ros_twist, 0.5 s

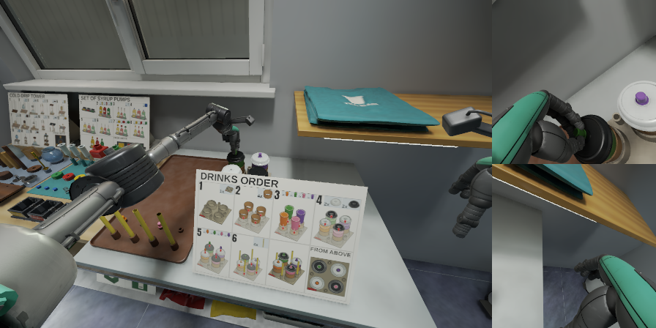R 425 -285 295, 0 0 -100, 89 -46 0, 96, tips 15 -12 123, 21 106 124, 4 106 125, -13 107 122, -28 104 102. L 737 256 153, -2 -1 -100, -100 -9 2, 4, tips 15 -36 124, 24 -57 126, 6 -53 125, -10 -43 56, -22 -42 51. Base. Camera 123 24 555, 77 23 -59, 27 -96 -2

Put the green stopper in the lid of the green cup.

right_twist: {linear: {x: 0.000, y: 0.000, z: 0.000}, angular: {x: 0.00, y: 0.00, z: 0.00}}
right_gripper: {position: 0.096}
right_thumb: {thumb_x: 0.000, thumb_y: 0.000, thumb_z: 0.000}
right_index: {index_x: 0.000, index_y: 0.000, index_z: 0.000}
right_middle: {middle_x: 0.000, middle_y: 0.000, middle_z: 0.000}
right_ring: {ring_x: 0.000, ring_y: 0.000, ring_z: 0.000}
right_little: {little_x: 0.000, little_y: 0.000, little_z: 0.000}
left_twist: {linear: {x: 0.002, y: 0.002, z: -0.012}, angular: {x: 0.00, y: 0.00, z: 0.00}}
left_gripper: {position: 0.000}
left_thumb: {thumb_x: 0.000, thumb_y: -0.009, thumb_z: -0.003}
left_index: {index_x: -0.001, index_y: 0.005, index_z: -0.001}
left_middle: {middle_x: 0.000, middle_y: 0.002, middle_z: -0.001}
left_ring: {ring_x: 0.000, ring_y: 0.000, ring_z: 0.000}
left_little: {little_x: 0.000, little_y: 0.000, little_z: 0.000}
cmd_vel: {linear: {x: 0.000, y: 0.000}, angular: {z: 0.000}}
